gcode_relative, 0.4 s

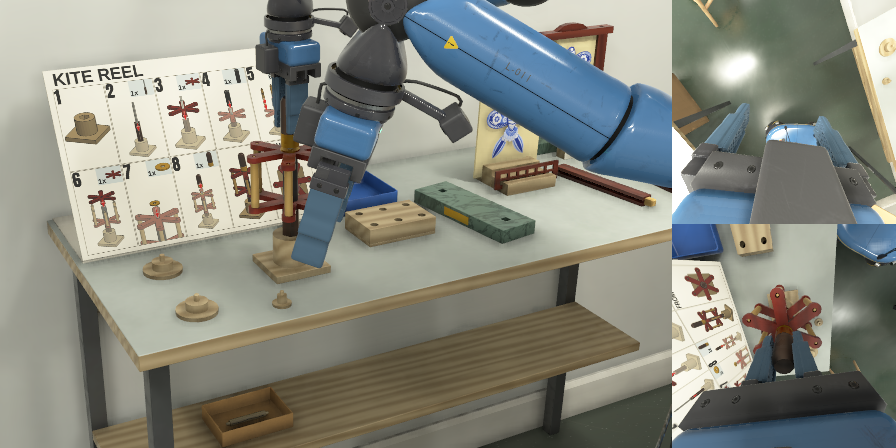R 628 -362 232, 0 -1 -100, -54 84 0, 26. L 560 171 300, 26 -4 -97, -14 -99 0, 94. Base. Camera 525 1033 675, 2 -92 -40, -100 -3 1

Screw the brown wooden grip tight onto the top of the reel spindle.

T1 G91 G1 X-0.1 Y0.2 Z-0.3 A0.5 B-0.2 C-46.7 S20.1
